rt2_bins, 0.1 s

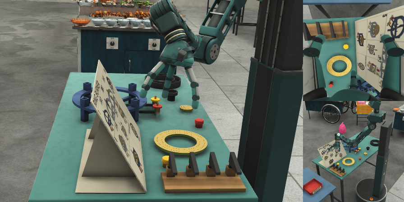R 460 321 238, 23 17 -96, 70 -72 4, 148, tips 0 -84 153, 72 42 153, -72 42 153. Base. Camera 848 1333 614, -30 -89 -34, -95 30 5

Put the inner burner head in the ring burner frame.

0 125 115 123 128 133 116 30 128 132 128 125 126 128 131 126 128 128 128 128
